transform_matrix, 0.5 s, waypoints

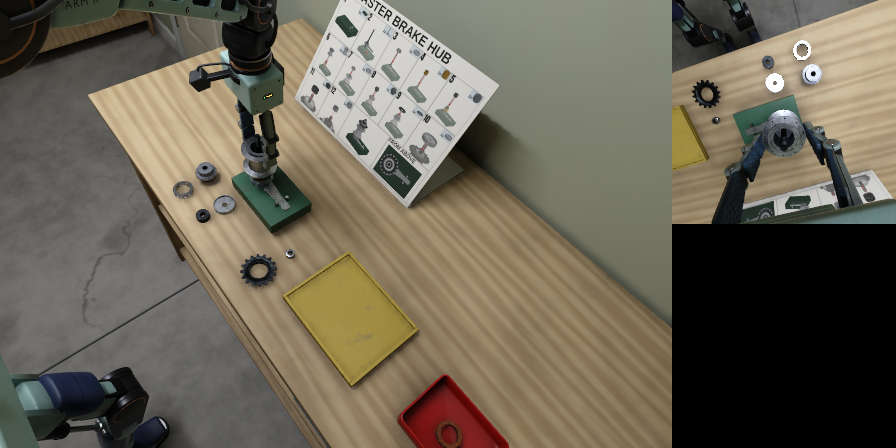R 592 190 986, 0 1 -100, 6 100 1, 67. Base. Camera 317 -296 1573, 40 37 -84, 77 -64 8
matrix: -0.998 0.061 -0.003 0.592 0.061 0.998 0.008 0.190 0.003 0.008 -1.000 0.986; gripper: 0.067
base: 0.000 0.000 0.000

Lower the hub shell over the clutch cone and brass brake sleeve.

matrix: -0.990 0.140 -0.003 0.593 0.140 0.990 0.007 0.190 0.004 0.007 -1.000 0.963; gripper: 0.057
